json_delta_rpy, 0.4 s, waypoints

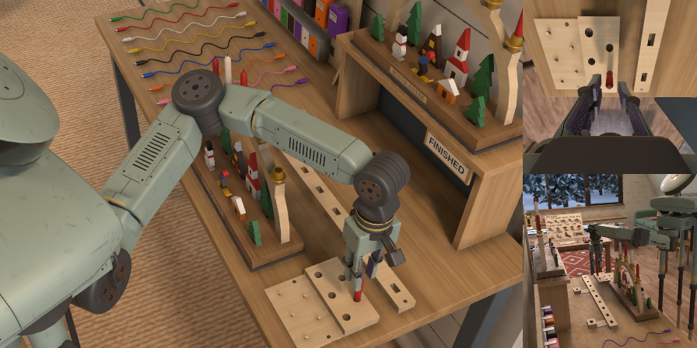R 612 -285 105, 0 0 -100, 93 -38 0, 27. Base. Camera -19 -601 1004, 54 49 -69, 68 -74 1

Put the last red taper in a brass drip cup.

{"arm": {"position": {"x": 0.0, "y": 0.1, "z": -53.0}, "rotation": {"roll": -0.2, "pitch": -0.2, "yaw": -0.3}, "grip": 0.00}, "base": {"forward": 0.1, "left": 0.0, "turn_left": 0.0}}
